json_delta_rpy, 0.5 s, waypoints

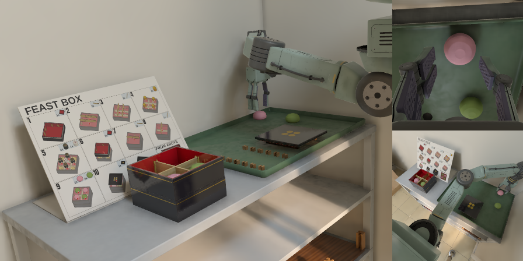R 829 -264 67, 2 0 -100, -5 -100 -1, 60. Base. Camera -222 1027 458, 71 -64 -28, -69 -72 -10

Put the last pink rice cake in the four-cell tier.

{"arm": {"position": {"x": 4.1, "y": -1.5, "z": -8.3}, "rotation": {"roll": -0.1, "pitch": -0.2, "yaw": 0.0}}}
